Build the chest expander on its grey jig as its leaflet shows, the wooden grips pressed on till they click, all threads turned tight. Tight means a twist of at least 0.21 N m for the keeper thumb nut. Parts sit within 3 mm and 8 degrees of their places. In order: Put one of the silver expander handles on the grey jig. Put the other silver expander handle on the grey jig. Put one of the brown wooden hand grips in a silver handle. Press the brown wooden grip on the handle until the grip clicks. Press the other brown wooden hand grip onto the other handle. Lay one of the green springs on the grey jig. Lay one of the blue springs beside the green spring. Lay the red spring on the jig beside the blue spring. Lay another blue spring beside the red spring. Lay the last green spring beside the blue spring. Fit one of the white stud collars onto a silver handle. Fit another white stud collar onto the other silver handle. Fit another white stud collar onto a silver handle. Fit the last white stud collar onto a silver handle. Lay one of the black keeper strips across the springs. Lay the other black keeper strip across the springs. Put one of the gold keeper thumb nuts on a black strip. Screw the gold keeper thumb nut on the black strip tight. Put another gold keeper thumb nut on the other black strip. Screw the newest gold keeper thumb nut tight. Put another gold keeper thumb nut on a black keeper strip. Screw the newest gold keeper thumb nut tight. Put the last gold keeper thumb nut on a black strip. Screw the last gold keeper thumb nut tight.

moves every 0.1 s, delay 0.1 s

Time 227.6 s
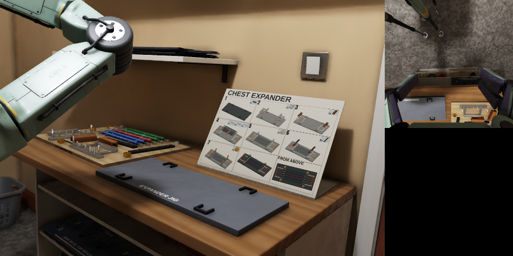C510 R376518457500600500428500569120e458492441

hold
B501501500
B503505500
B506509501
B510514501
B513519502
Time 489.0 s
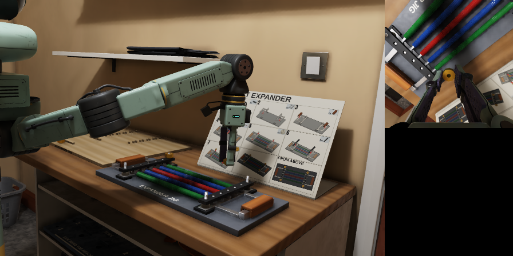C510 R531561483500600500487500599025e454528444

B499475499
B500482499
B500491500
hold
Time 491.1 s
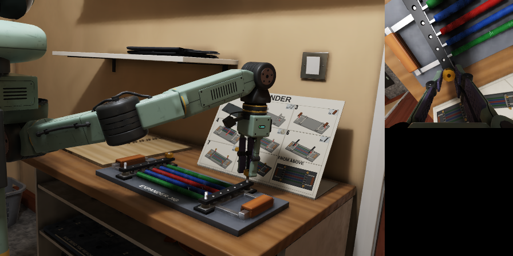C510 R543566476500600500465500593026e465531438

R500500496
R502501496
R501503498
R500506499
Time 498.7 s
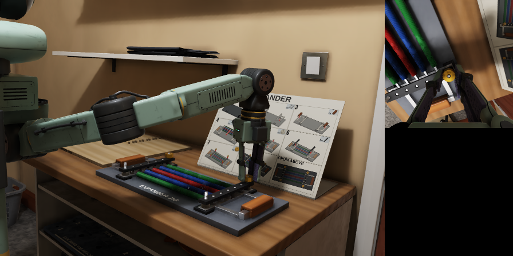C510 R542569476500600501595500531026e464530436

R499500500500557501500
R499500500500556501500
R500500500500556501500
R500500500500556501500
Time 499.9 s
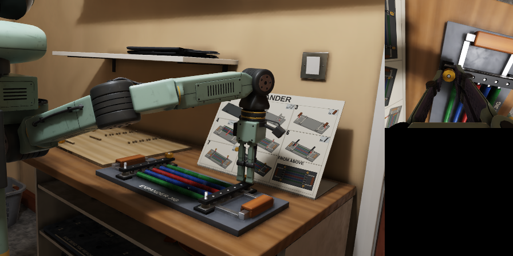C510 R542570476500600501442500419025e462523438

R501500500500556500500
R501500499499556500500e501501500
R501500499499556501500
R501500499500555501500
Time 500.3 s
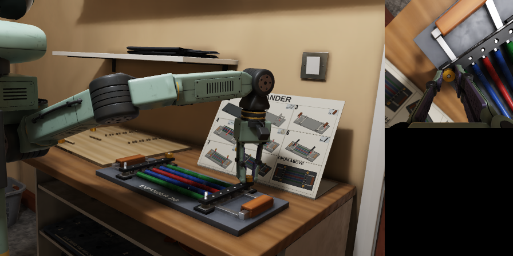C510 R542570476500600501401500489026e461521438

R501500499500557500500e501502499
R500500499500553500500
R500500499500533500500
hold
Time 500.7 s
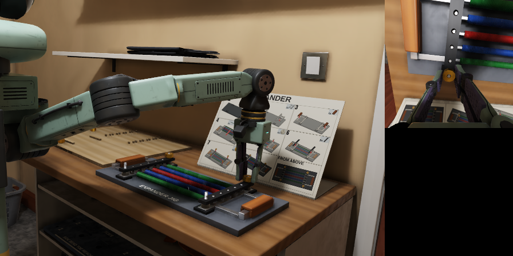C510 R543570476500600501424500565025e461521438

hold
hold
R501500499500477500510
R501500499500453500500
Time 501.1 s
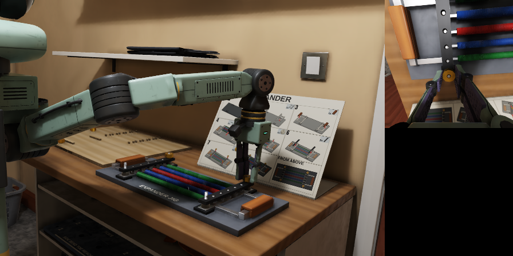C510 R543570476500600501431499572025e461520438

R500500499500444500500
R500500501500444500500
R500500501500444500500
R500500501500444500500
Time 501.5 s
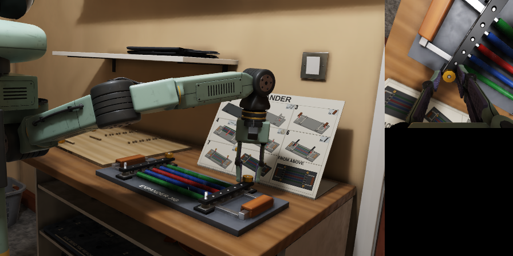C510 R543570475499600501400499505036e462523438

R500500500500444499500
R500500500501445499500
R500500500500445500500
R500500500500445500500
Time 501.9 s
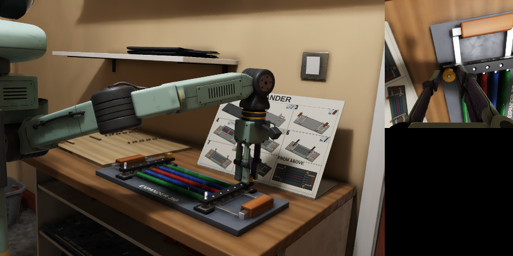C510 R543570476500600501430500429036e463526437

R499500501500445500500
R499500500500445500500
R500500500500443500500
R500500500500444500500
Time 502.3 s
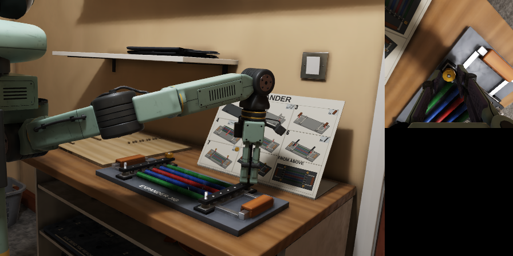C510 R542569476499600500505500400036e464528437

R499500500501445500500
R499500500501445500500
R500501499500445499500
R500500499500445499500
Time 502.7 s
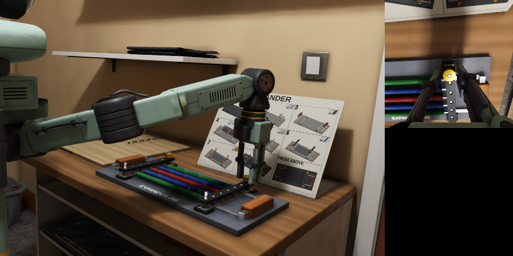C510 R542570476499600501578501437036e464530437

R500500500500444500500
R500500500500444500500
R500500500500444500500e500497501
R500500499500444500500
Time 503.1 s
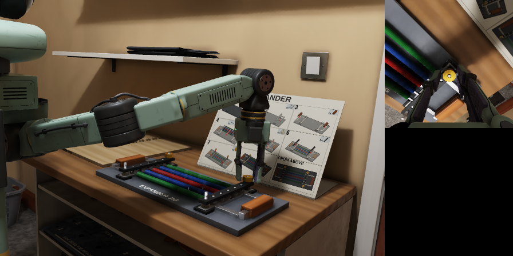C510 R542570476500600500597500525036e464531436

R500500499500444500500
R500501500501445500500
R501500500501444500500
R501499500500444499500
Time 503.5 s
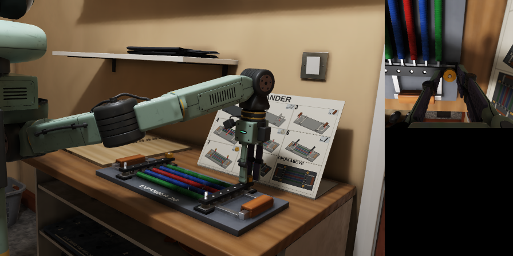C510 R542570475499600501545500589036e465533436

R501500500500445499500
R500500500500452500480
R500500500500491500500
R500500500500533500500
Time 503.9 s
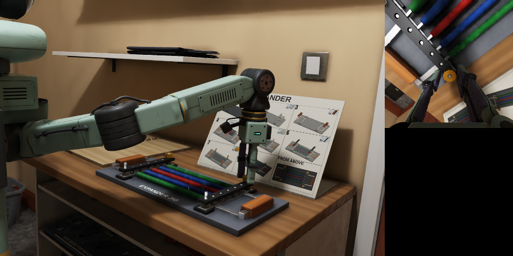C510 R543570475500600501478499598035e465533436

R500500500500553500500
R500500499499555500500
R500500499499556501500
R499500499500557501500
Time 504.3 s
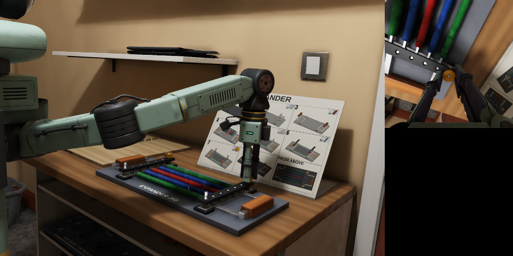C510 R542570476500600501539499592026e465532436

R499500499500556500500
R499500499499556501500
R499500499499556501500
R499500499499557501500
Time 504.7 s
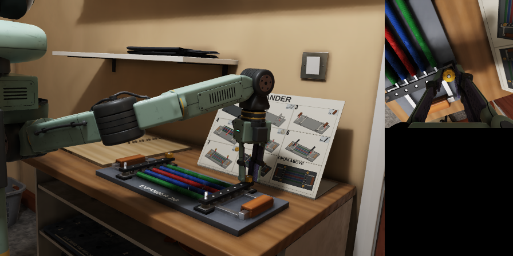C510 R543570476500600501595500532025e464531436

R499500499500555501500
R499500500500555501500
R499500500500556501500
R499500500500556501500
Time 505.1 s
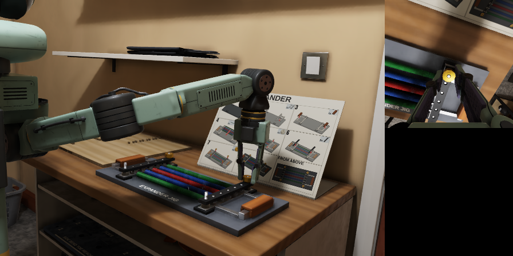C510 R543570476500600501587500450025e463529436

R500500500500555501500
R500500500500556501500
R500500500500557501500
R500500500500556501500
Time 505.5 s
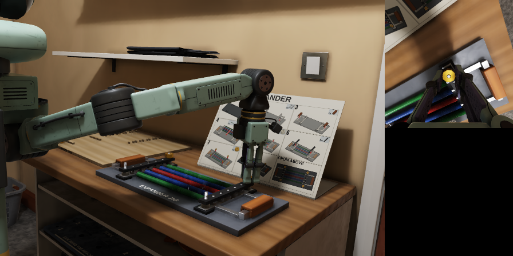C510 R543570476500600500521500402025e463526437

R500500500500555501500
R500500500500556501500
R500500500500555501500
R500500500500556500500
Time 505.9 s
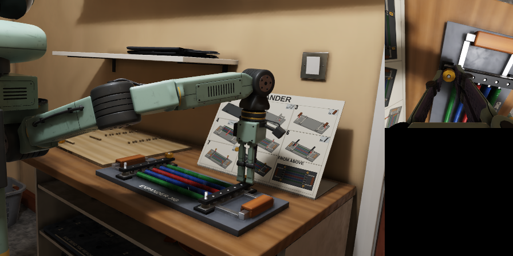C510 R543570476500600501441500419025e462523437

R500500500500556500500
R501500500500555501500e499499501
R501500499500556501500
R501500499500556501500e500498502
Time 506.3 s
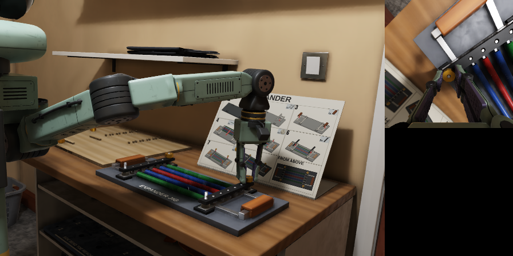C510 R543570476500600501400500500026e461520438

R500500499499556501500e502504500
R500500499499553501500
R500500499500532500500
R500500499500512500500
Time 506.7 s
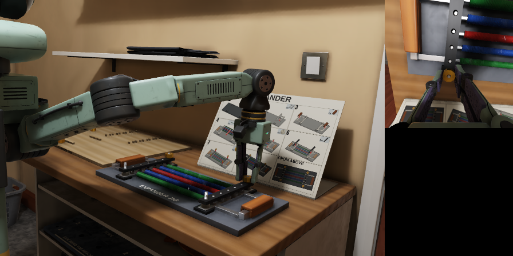C510 R543570476500600500424499565025e461521438

hold
hold
R501500499500476500510
R501500499500453500500
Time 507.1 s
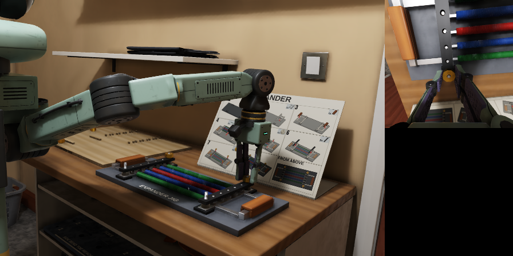C510 R543570476500600501431499573025e461520438

R500500499500445500500
R500500501500443500500
R500501501500445500500
R500500501501444500500
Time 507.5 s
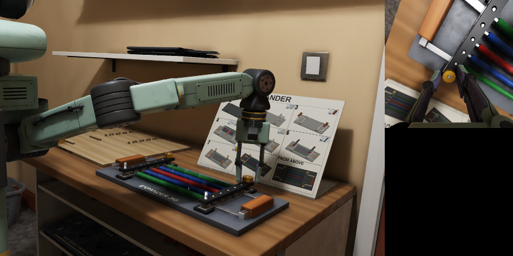C510 R543570475499600500400499505036e462523438

R500500500501443500500
R500500500500445499500
R500500500500444499500
R499500500500444500500
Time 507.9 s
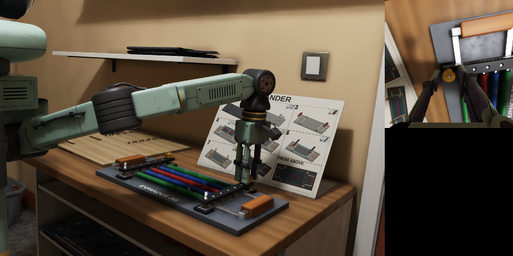C510 R543570476500600501429500429036e463526437

R499501501500445500500
R500500501500444500500
R500499500500444500500
R500500500501445500500
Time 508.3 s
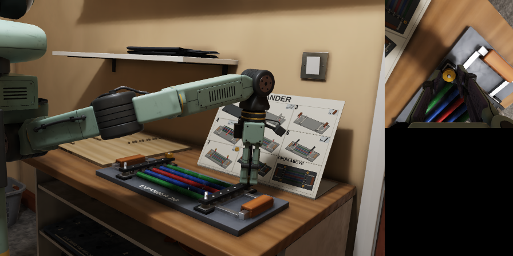C510 R542570476499600500505500400036e464528437

R499501500501443500500
R499501499500444500500
R500500499500444499500
R500499500500445499500
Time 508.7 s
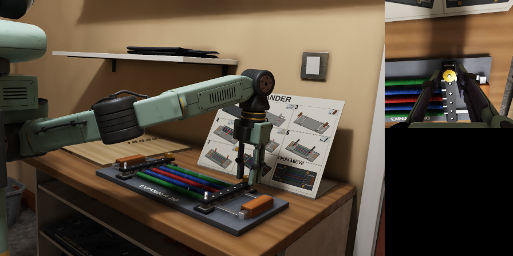C510 R542570476499600500578501437036e464531436

R500500500500445500500
R500500500500444500500
R500500500500445500500e500497501
R500500499500445500500
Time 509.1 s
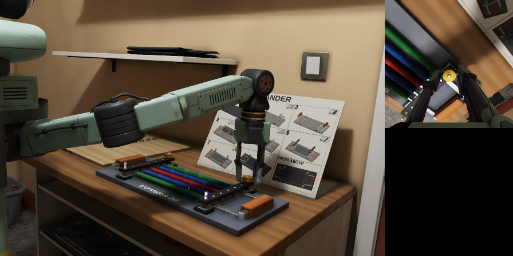C510 R542570476500600500599500516036e464532436

R500500499500444500500
R500501500501445500500
R501500500500444500500
R501499500500444500500
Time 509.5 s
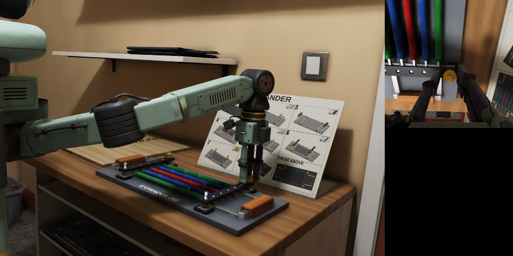C510 R542570475499600501555500584036e464532436

R500500500500444500500
R500500500500453499480
R500500500500492500500
R500500500500532500500
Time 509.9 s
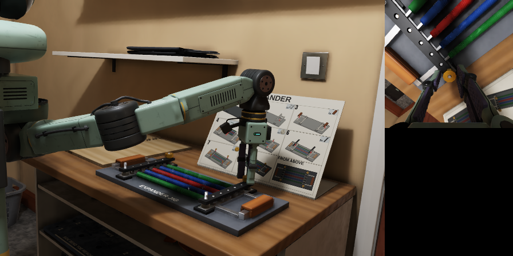C510 R542570475500600500479500598035e465534436

R500500500500552500500
R500500499500556500500
R500500499500557500500
R500500499500557500500
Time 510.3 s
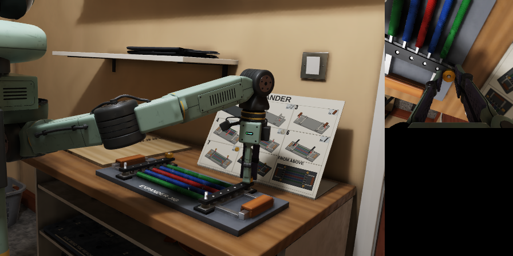C510 R542570476500600501539499592026e465533436

R500500499500558501500
R499500499500557501500
R499500499499557501500
R499500499499556501500
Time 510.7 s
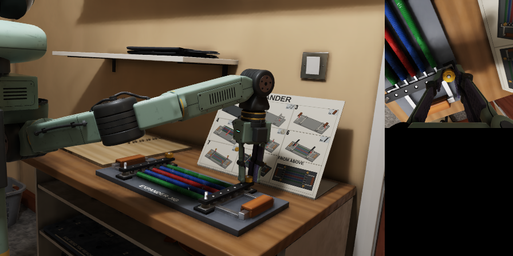C510 R542570476500600501595500531025e464531436

R499500499499556501500
R499500499500556501500
R499500499500557501500
R499500499500558501500
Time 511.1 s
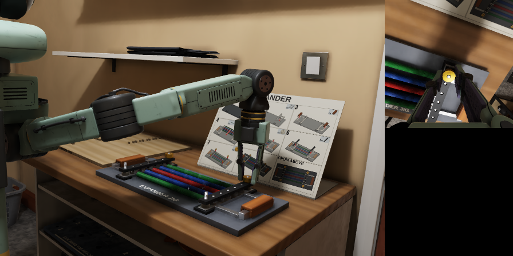C510 R543570476500600501588500452025e463529436

R500500500500557501500
R500500500499557501500
R500500500499557501500
R499500500500552501500
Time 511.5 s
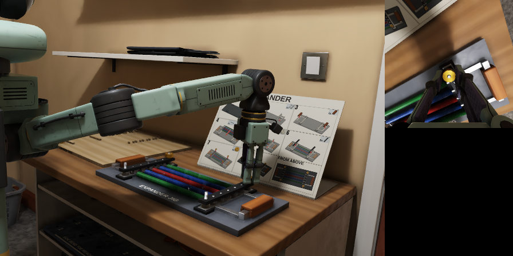C510 R543570476500600501521501402026e463526437

R500499500500533500500
R500499499500513500500
hold
hold
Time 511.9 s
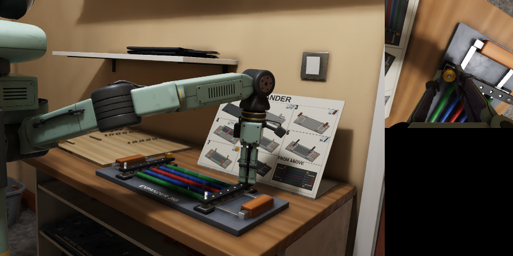C510 R543570476499600501472501404026e462525437

R500500500500500500510
hold
hold
R500500500
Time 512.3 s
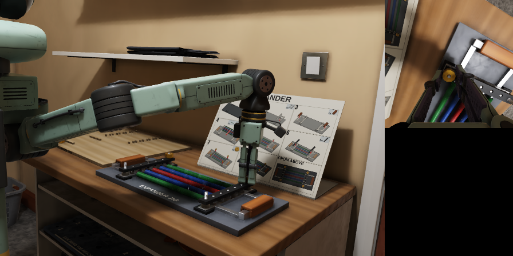C510 R543570476500600501472501404033e462525437

hold
R500499500
R500497500
R500491500
R498486502
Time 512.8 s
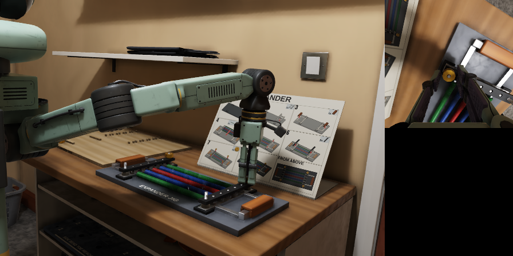C510 R543570476500600501472501404036e462524437

R494486509499496500500
R489489517499492500500
R481493529500488500500
R474498538501486500503
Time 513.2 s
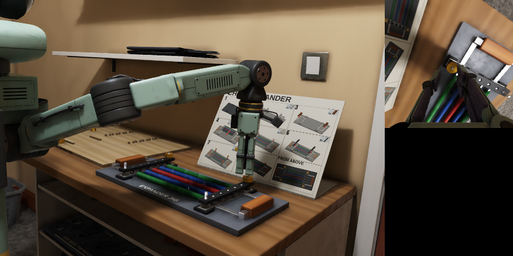C510 R540564480500600500478500402036e462521439

R470502544500486500500
R470506544500486500500
R469508545500486501500
R468510545501486501500
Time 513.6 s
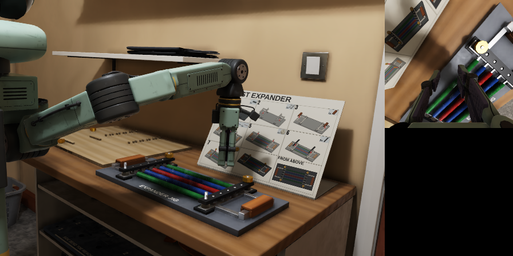C510 R527565497500600500499500400039e460520438

R469510545501486500500
R468511545501485500500
R467510545500485500500
R467509545500486501500
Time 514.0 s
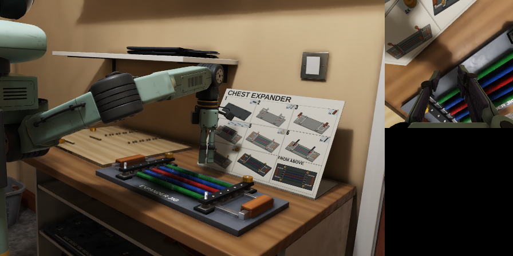C510 R512569516500600500520500402039e462520441

R467507545500486501500
R467505544501486500500
R467503543501486500500
R466502544500486501500e517513528
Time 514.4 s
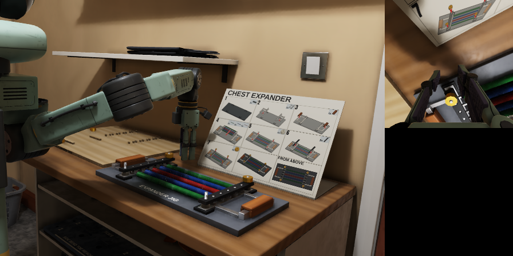C510 R497572534500600500541500409039e466520450

R467501543500486501500e517514531
R467501544501486500500e513507534
R466499543501486500500
R466498543500486500500
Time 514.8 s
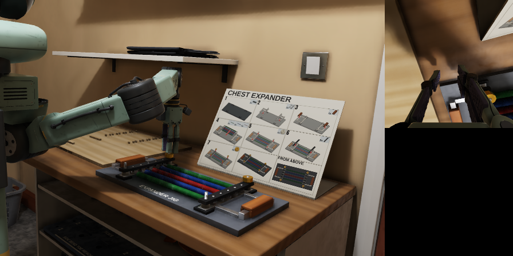C510 R482573553500600500559500419039e472523464

R466498543500485500500
R467498543500486500500
R466498542501486500500
R465499542501486500500
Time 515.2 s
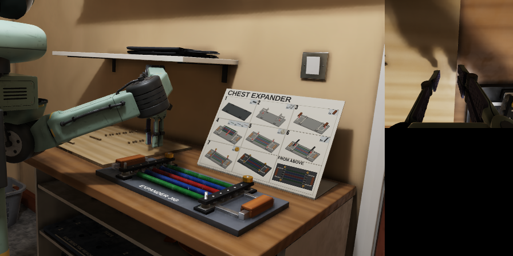C510 R466572571500600500575500434039e473522482

R466499542501486500500
R465500543500486500500
R465500542500486500500
R464500542501485500500
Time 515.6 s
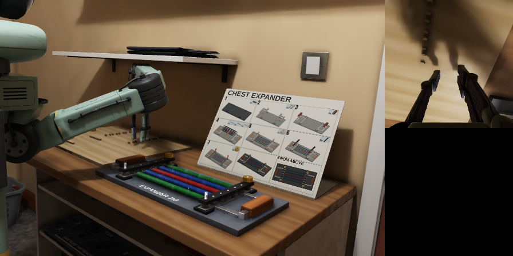C510 R450572589500600500587500452039e471521502

R465500541501486500500
R465501541500486500500
R464501542500486500500
R463501542501486500500
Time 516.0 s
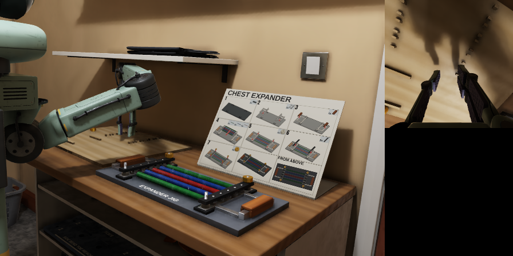C510 R434572606500600499596500472039e463522522

R464500541501486500500
R464500541501486500500
R464501541501486500500
R463501541501486500500
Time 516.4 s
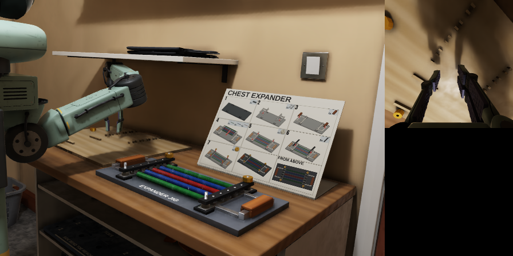C510 R417572624500600499600500493039e450524541

R463501540501486500500
R463501540501485500500
R466500537501486500500
R468500534501486500500
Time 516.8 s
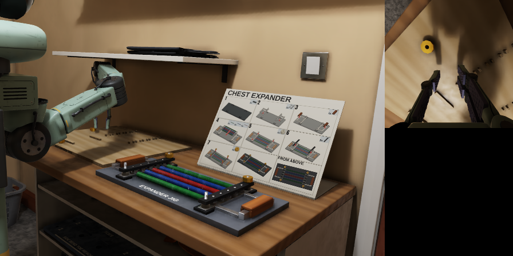C510 R398572643500600499598500518039e423528561

R477500525501489500500
R487500515501493500500
R495500507501496500500
hold
